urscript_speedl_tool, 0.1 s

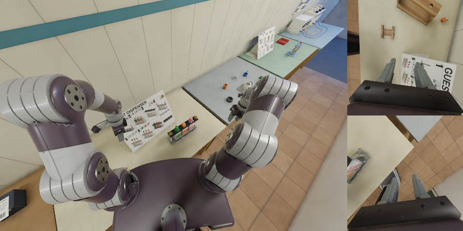R 392 640 412, 0 100 0, 100 0 3, 38. L -302 594 275, -19 97 -13, -55 1 83, 50. Base. Camera 1709, 0 82 57, 100 0 0

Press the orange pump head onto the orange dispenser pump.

speedl(in_tool([0.000, 0.000, 0.000, 0.00, 0.00, 0.00]), a=5) # right
rq_move(151) # right
speedl(in_tool([0.135, 0.116, 0.022, 0.34, -0.15, -1.38]), a=5) # left
rq_move(120) # left
set_base([0.000, 0.000, 0.00])
